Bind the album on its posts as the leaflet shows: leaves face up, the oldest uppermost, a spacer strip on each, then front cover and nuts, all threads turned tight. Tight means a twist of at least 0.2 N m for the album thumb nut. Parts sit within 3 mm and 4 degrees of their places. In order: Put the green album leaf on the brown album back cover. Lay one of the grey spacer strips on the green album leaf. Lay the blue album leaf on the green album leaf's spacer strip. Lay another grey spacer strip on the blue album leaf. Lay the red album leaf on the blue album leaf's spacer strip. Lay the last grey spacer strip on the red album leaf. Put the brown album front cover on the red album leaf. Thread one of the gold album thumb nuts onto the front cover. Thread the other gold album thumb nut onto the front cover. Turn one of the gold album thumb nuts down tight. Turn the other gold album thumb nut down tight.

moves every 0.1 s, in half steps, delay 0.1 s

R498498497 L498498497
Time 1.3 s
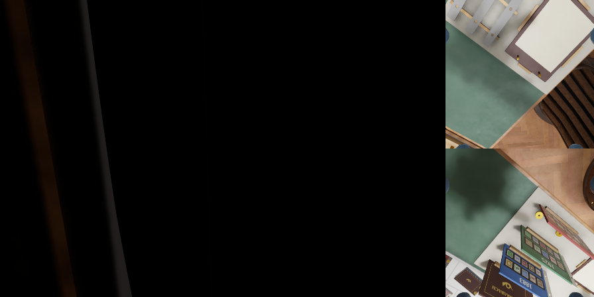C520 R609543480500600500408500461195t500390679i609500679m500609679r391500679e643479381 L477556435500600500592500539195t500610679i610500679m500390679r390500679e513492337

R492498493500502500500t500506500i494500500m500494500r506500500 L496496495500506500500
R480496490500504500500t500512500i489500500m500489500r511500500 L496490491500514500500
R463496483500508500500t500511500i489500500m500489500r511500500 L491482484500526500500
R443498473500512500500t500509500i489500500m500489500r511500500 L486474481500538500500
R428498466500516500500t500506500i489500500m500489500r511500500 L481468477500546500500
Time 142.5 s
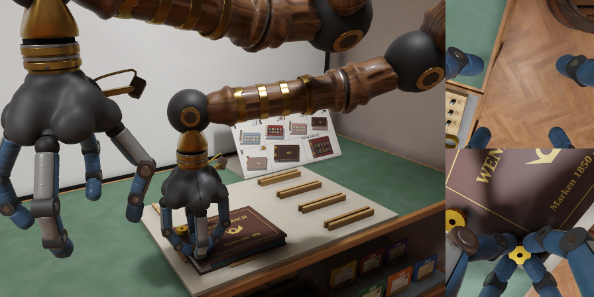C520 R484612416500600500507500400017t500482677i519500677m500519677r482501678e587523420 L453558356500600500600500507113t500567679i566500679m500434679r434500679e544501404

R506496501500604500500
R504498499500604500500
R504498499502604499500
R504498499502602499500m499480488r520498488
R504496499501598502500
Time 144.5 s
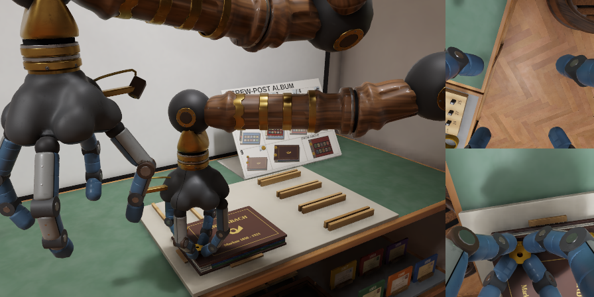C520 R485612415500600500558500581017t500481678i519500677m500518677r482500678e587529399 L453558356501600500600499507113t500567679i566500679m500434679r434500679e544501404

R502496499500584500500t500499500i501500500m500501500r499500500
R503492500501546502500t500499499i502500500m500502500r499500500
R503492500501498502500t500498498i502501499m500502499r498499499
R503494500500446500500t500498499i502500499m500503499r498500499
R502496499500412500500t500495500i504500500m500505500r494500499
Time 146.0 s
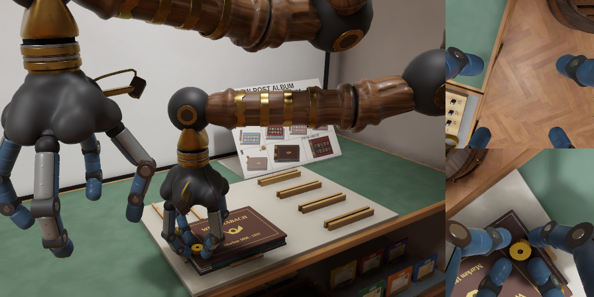C520 R485611415500600501423500564035t500473679i527500679m500527679r473500678e588528406 L453558356500600500600500507113t500567679i566500679m500434679r434500679e544501404

R502498499500402500500
R503498500500402500500
R502498499499402498500
R502498499500402500500
R503498500500400500500e497490530
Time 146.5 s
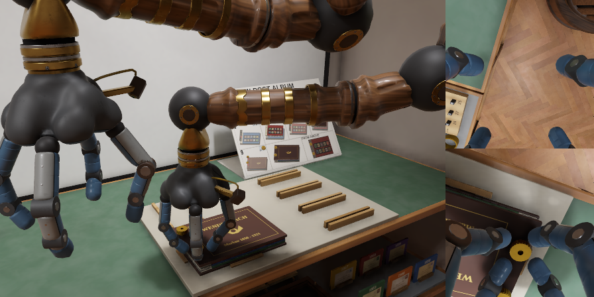C520 R485611415500600500403500476035t500473679i527500679m500527679r473500678e588526411 L453558356500600500600500507113t500567679i566500679m500434679r434500679e544501404

R503498500500400500500
R503498500500398500500
R503498498500396500500
R502496499500396500500
R502498499499398498500
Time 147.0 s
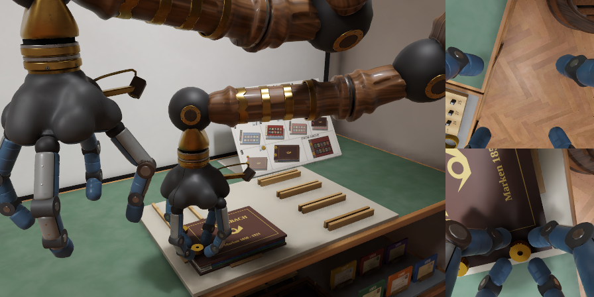C520 R485611415500600500466500406035t500473679i527500679m500527679r473500678e588524418 L453558356500600500600500507113t500567679i566500679m500434679r434500679e544501404

R501498502500398500500
R503498500500396500500e493480538
R503498500500396500500
R503498500499396498500
R503498498499398498500
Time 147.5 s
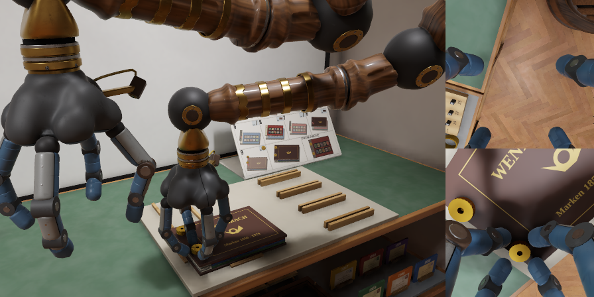C520 R485611416500600501560501420035t500473679i527500679m500527679r473500678e586519427 L453558356500600500600500507113t500567679i566500679m500434679r434500679e544501404

R502498499498398501500t500503500i496500500m500496500r503500500
R502498499498396501500t500504500i495500500m500495500r504500500
R503500500499406498500t500504500i495500500m500495500r504500500
R503500500499446498500t500504500i494500499m500494499r505500500
Rt500504500i496500500m500495500r504500500
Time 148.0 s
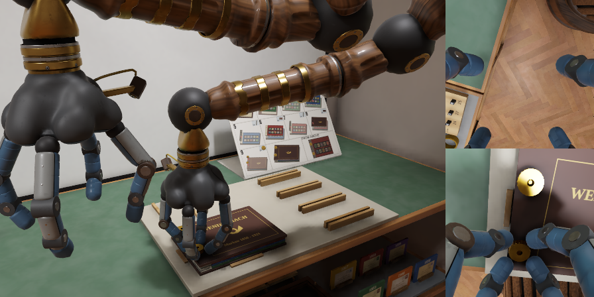C520 R485611416501600501600499498026t500477679i523500679m500523679r476500679e583513434 L453558356500600500600500507113t500567679i566500679m500434679r434500679e544501404

R502500499498500501500t500499500i499500500m500499500r501500500
Rt500504497i492500496m500493496r507500496
Rt500510494i484500490m500484490r515500491
Rt500515492i477500486m500478486r522500487
Ri479500487m500479488
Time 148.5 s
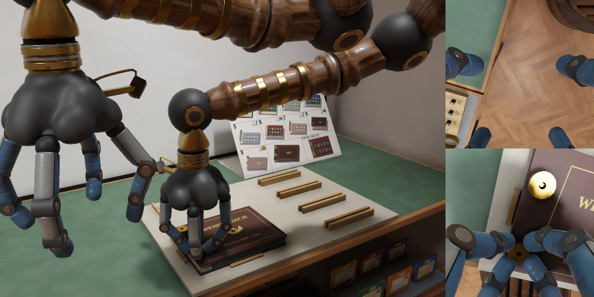C520 R485612416500600500600500500019t500480677i518500677m500518677r480500677e584514434 L453558356500600500600500507113t500567679i566500679m500434679r434500679e544501404

hold
R503496500500528500500r519499489
R503496500500570500500m499480488
R503498500501596502500i479502488m498481488
R503498500503604500500
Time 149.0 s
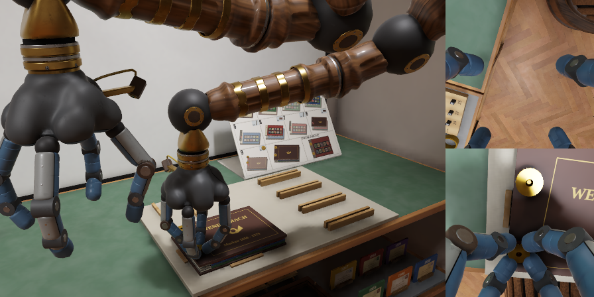C520 R485612415500600500594500466018t500480677i518499677m502518677r481501677e585517430 L453558356500600500600500507113t500567679i566500679m500434679r434500679e544501404

R503498500502604499500
R503498500500604500500
R503498500501604502500
R503498500503604500500
R503498500502604499500
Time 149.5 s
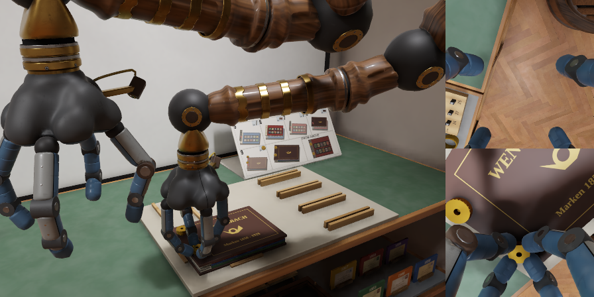C520 R485612415500600500513500401018t500481677i518499677m501518677r481501677e587522421 L453558356500600500600500507113t500567679i566500679m500434679r434500679e544501404

R503498500500602500500i480503488m497480488r519497489
R506498501501602502500e503508480
R506498501503604500500
R506498501502604499500
R506498501500602500500
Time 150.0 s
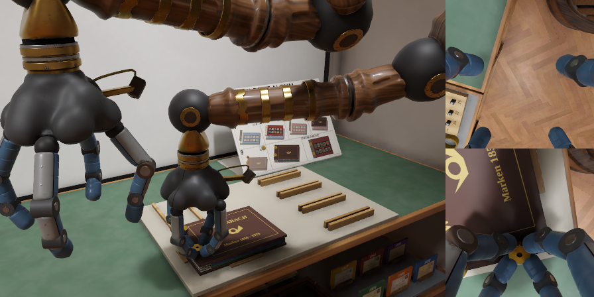C520 R485612415500600500424500435018t500482677i518501677m500519678r481501677e588525414 L453558356501600500600499507113t500567679i566500679m500434679r434500679e544501404

R504498499500600500500
R504498499500598500500
R506498501502598499500
R506498501502600499500
R504498499503600500500
